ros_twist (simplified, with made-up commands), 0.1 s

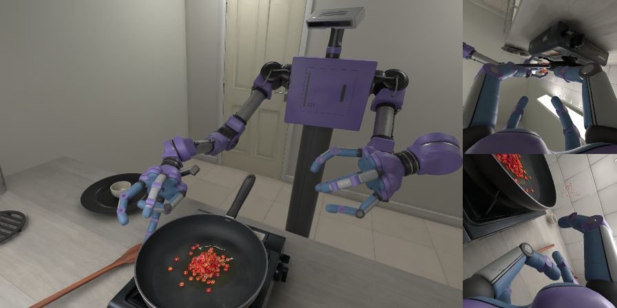R 868 -441 1028, 92 15 -35, 24 -94 24, 1, tips 0 34 122, 62 0 179, 0 55 179, -109 0 178. L 704 -24 1126, 23 -89 -40, 44 46 -77, 84, tips 0 52 179, 52 0 179, 0 -51 179, -51 0 178. Camera 1289 -127 1449, -88 -22 -41, -26 96 5

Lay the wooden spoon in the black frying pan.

right_twist: {linear: {x: -0.131, y: 0.096, z: -0.005}, angular: {x: -0.01, y: 0.14, z: 0.12}}
right_gripper: {position: 0.001}
right_thumb: {thumb_x: 0.000, thumb_y: 0.000, thumb_z: 0.000}
right_index: {index_x: 0.000, index_y: 0.000, index_z: 0.000}
right_middle: {middle_x: 0.000, middle_y: 0.000, middle_z: 0.000}
right_ring: {ring_x: 0.000, ring_y: 0.000, ring_z: 0.000}
left_twist: {linear: {x: 0.000, y: 0.000, z: 0.000}, angular: {x: 0.00, y: 0.00, z: 0.00}}
left_gripper: {position: 0.084}
left_thumb: {thumb_x: 0.000, thumb_y: 0.000, thumb_z: 0.000}
left_index: {index_x: 0.000, index_y: 0.000, index_z: 0.000}
left_middle: {middle_x: 0.000, middle_y: 0.000, middle_z: 0.000}
left_ring: {ring_x: 0.000, ring_y: 0.000, ring_z: 0.000}
